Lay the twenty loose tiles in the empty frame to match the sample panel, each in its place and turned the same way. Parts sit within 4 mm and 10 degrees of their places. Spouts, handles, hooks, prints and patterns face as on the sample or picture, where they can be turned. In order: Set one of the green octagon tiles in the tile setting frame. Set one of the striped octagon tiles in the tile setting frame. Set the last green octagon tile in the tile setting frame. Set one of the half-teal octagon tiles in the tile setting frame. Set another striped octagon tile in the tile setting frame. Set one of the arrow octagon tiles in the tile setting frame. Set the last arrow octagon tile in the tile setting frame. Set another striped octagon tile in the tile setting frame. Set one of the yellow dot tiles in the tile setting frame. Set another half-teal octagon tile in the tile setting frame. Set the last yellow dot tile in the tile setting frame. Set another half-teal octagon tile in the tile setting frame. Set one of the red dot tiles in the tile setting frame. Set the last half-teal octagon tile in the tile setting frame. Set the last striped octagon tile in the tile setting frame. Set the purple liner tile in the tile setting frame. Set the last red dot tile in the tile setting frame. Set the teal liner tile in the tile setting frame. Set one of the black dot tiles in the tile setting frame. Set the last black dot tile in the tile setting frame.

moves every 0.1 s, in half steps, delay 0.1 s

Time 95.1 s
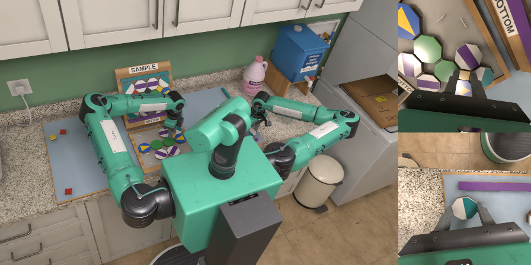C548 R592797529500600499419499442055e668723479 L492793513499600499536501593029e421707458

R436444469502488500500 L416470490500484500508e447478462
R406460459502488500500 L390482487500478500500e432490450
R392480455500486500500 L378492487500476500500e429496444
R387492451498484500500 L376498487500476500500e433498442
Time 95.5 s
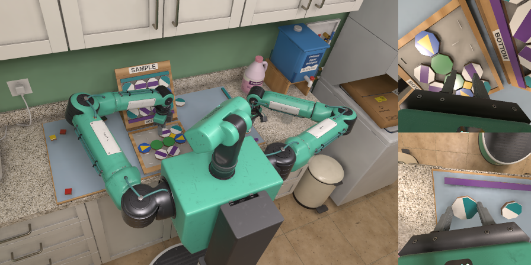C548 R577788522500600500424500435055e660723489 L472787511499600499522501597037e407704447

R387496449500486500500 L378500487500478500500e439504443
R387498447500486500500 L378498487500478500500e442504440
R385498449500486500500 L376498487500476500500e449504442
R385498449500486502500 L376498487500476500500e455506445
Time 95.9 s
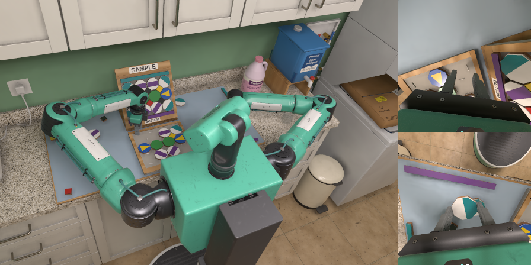C548 R552787512501600500432500427055e641723506 L446787508500600499505501600037e394704434

R387498449500486502500 L376498487500476500500e459508446
R387498449500484500500 L378498487500476502500e464510448
R387496449500484500500 L378498487500478502500e470510455
R387496449500486502500e370502538 L378498487500478500500e475510461
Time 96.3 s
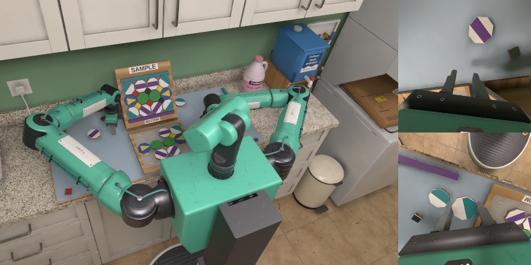C548 R527787501501600500441501420055e614724518 L418788506500600499487501599037e385705422

R387498451500486502500e370502526 L378498487500476500500e480510466
R387498451500486500500e369506518 L378498487500476502500
R389498451500486500500e370504508 L380498486500476502500
R389498451500484502500 L380498486500476502500
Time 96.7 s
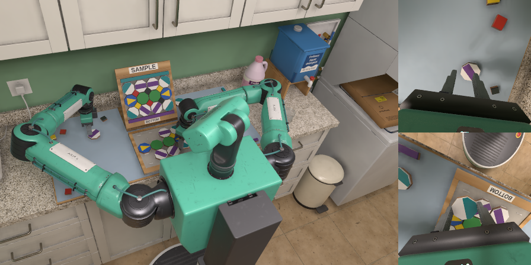C548 R505787492502600500448501414055e592725522 L394788504500600499472501596037e382707415

R391498451500484502500 L382498488500478500500
R402500455500488502500 L392500489500480500500
R415506460500490502500 L406508489500482502500
R432512470498490502500 L427514493500484502500e506516513
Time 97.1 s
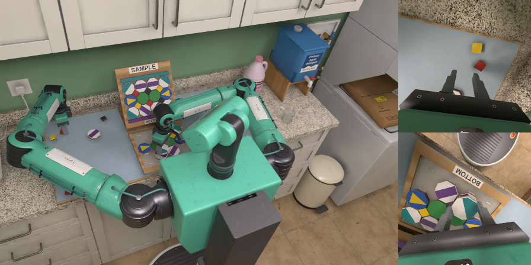C548 R479788481501600500459501409055e560726519 L366788501501600499454502589037e379712412

R449516478500492502500 L449518494500488502500e506516519
R472518487500496502500 L471516497500492502500e506514519
R489516493500496500500 L488516497
R498508496 L498508498500498502500
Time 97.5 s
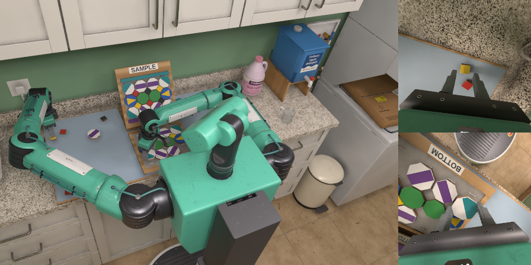C548 R469792477501600500463500407055e552729516 L355793500501600499447502585037e380714414

hold
hold
hold
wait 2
R506498501 L506496499
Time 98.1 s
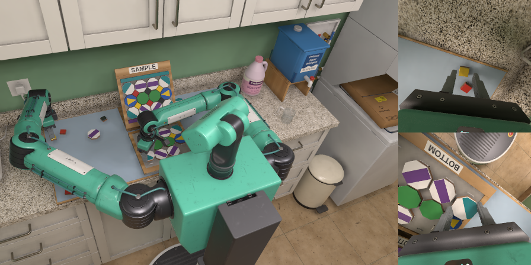C548 R468792477501600500464500407055e552729516 L355794500500600499447501585037e380714414

R508498501 L508496499
hold
hold
hold
R502504498 L504506500500504500500
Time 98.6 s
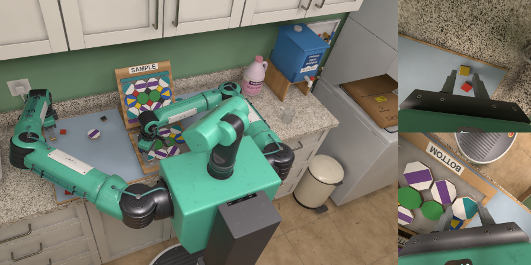C548 R469792477501600500464500407055e552729516 L355794500500600499447501585037e380714414

R502512498 L504516500500506500500
R502514500 L504520500
R502514500 L502518500
R504510498 L502514498
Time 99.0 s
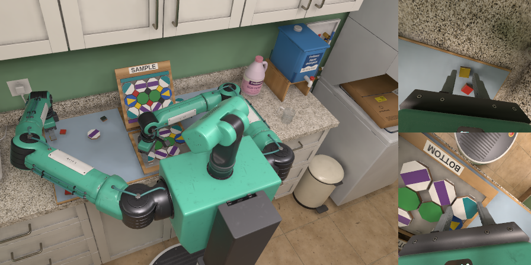C548 R469795477501600500464500407055e552731516 L355797500500600499449501586037e380716414

R504508498500500500510 L504508498500500500478
R502502500500500500507
hold
hold
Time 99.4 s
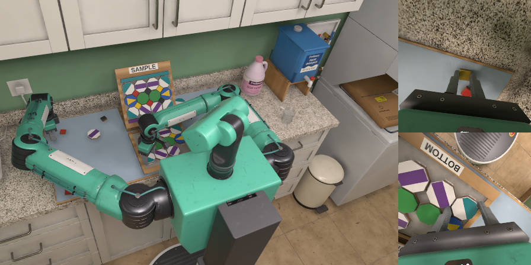C548 R469797477501600500464500407062e552731516 L355799500500600499449501586024e380717415

R504496498 L502494500
R504482500500504500500 L504478500500502500500
R506468501500512500500 L512460497502504500500
R517464508500530498500 L537448493502510500500
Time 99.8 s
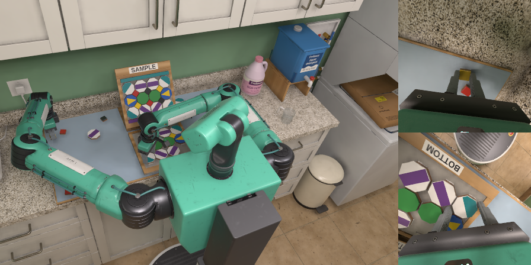C548 R469794477501600500462500408062e552730516 L356797500500600499450501587024e380716414

R530466515498548498506 L567446490500518500500e496466482
R541474525498558496500 L595460489498524500500e498466484
R550482532496564497500 L613480486498524500500
R551488536496566497500 L621492485500524500500
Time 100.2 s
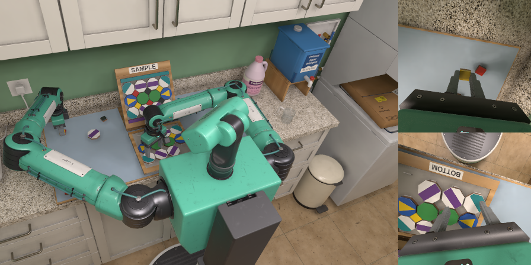C548 R476788481503600498431501428068e558728518 L372788498500600499463501593024e379709409

R551494540496564497500e560498513 L621496485500526500500
R551498542496564497500e562500511 L621498483500526498500
R552498544496566497500e570504510 L621498485500526498500
R552498546494566499500e567504506 L621498485500526498500
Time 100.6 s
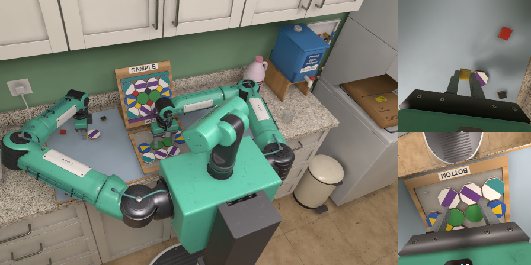C548 R488787492503600492403501476068e576728522 L401787495500600499484501599024e379706408

R550500550494566501500 L623498485500526500500
R547500557494564501500 L621498485500524500500e519486538
R548498561494564501500 L621498485500524498500
R544498565496566500500 L621498485500526498500
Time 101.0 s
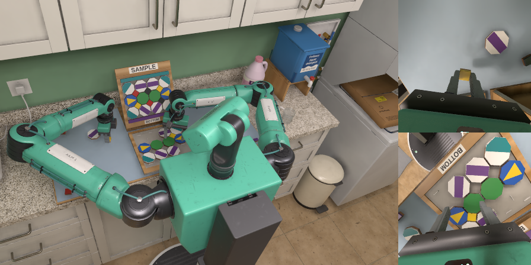C548 R498787504497599487403500525068e592728522 L427787492500600499503501600024e382703416

R541498570496566500500 L619498486500526500500
R537498576494564503500 L619498486500524500500e538492562
R534498583497564504500 L617498484500524500500e542492563
R527498591497566504500 L607502485500522500500e541496559
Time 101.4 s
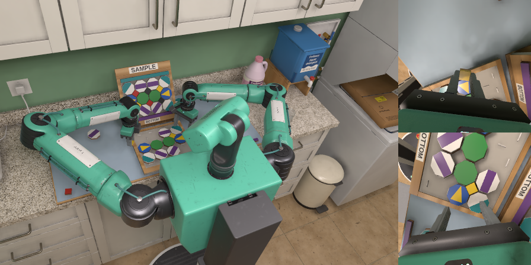C548 R506787521489599487427501568068e605729520 L453787489499600500522501598024e390702428

R520498598497564504500 L591506487500520498500e541502554
R509498608498564504500 L571512489500516498500
R500498617498562504500 L553514492500512500500
R488498620500556504500 L534514494500508500500
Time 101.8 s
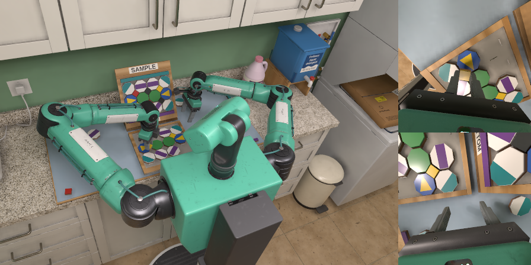C548 R509787545481598492468501595068e607730520 L469790487499600499534501594024e398702438

R480498619500550504500 L518514496500506498500
R471500608500540504500
R469506592502528502500 L500502498
R472514572502518502500
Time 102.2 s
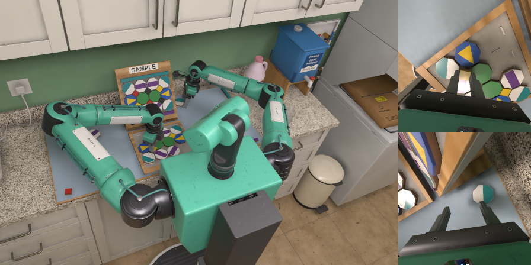C548 R504788569477597498498501600068e596731521 L471792487500600499536501593024e399704440

R476520553502510502500
R485520530502504500500
R491516511
R496508502
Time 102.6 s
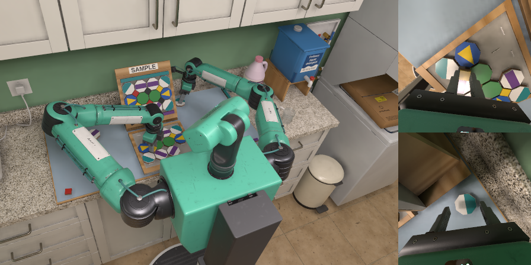C548 R500793577477597500504501600068e588733522 L471792487500600499536501593024e399704440

hold
hold
R500498496
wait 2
R500498496 L498500496
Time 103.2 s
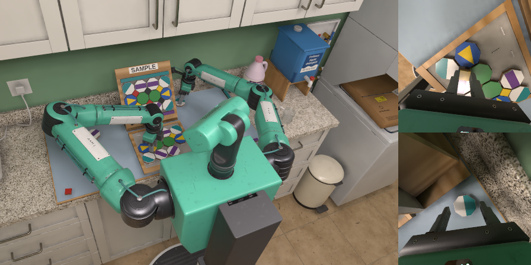C548 R500793577477597500503501600068e588733522 L471792487500600499536501593024e399704439

R497498494
hold
L500498498
hold
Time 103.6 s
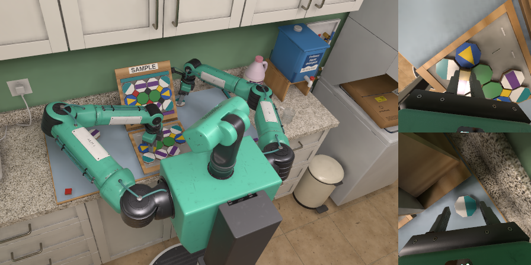C548 R500793577477597500503501600068e587733522 L471792487500600499536501593024e399704439

hold
R502506498 L500504498
R502516498502498500500 L500508498
R502522498 L500512498
R502520498 L500510498
R502516498 L502508498
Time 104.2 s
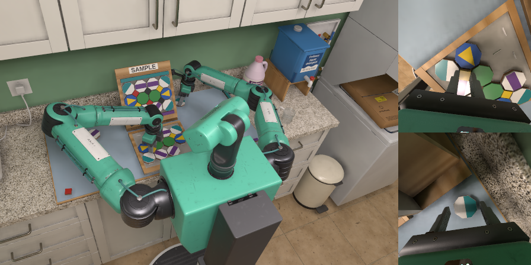C548 R500797577477597501502500600068e587735521 L471794487500600499536501593024e399705440

R500510498500500500478 L502506498500500502510
L500502498500500502505
L500498498500500500500
hold
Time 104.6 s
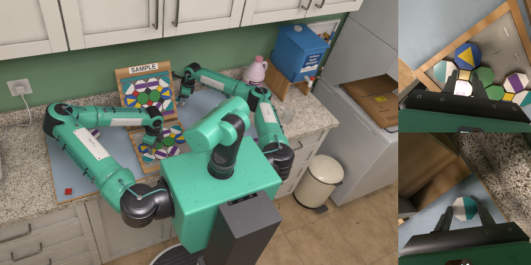C548 R500799577477597500502500600055e587736521 L471795487499600499536501593029e399706440

R502496496 L500496498
R502478496500498500500 L498480496
R503458490500494500500e502478502 L489462489500496500500
R514446464500482502500e529470503 L460462469500490500500
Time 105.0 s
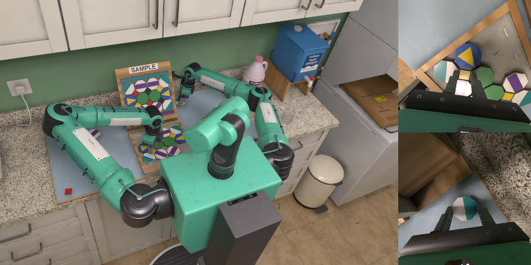C548 R500796577477597500501500600055e588734522 L470793487499600499536501593029e398704438

R524446433500472500500e548478500 L431470448500486500508
R529460404500466500500e560490497 L411482432500484500500
R529478386500462500500 L401492427500482500500e435498391
R524494378498462500500 L398498426500482500500e440504382
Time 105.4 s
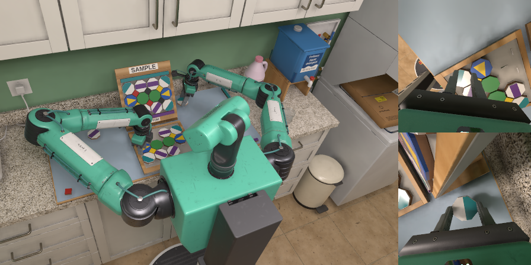C548 R504788564477597497484500599055e599730521 L457787477500600499527501596029e388701424

R511498376498462500500 L398498426500482500500e447510375
R495500376498460498500 L398500426500480500500e456518372
R477498378498460498500 L398500426500480502500e464522367
R454498387498460500500 L398500426498482502500e474528366
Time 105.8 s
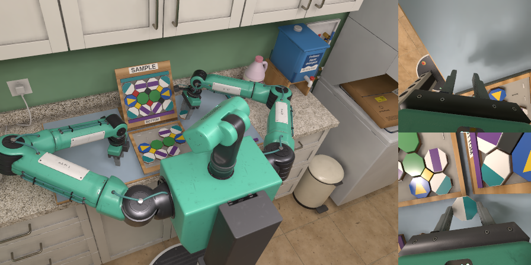C548 R506787535480597489453500588055e607730520 L432787459500600500511500599037e374705388

R435498397500462500500 L396498426498482500500e486532363
R417500411500462500500 L398500426498480500500e496536366
R404498425500462500500 L401500427500480502500e507540374
R396498442500462500500 L410504434500484502500
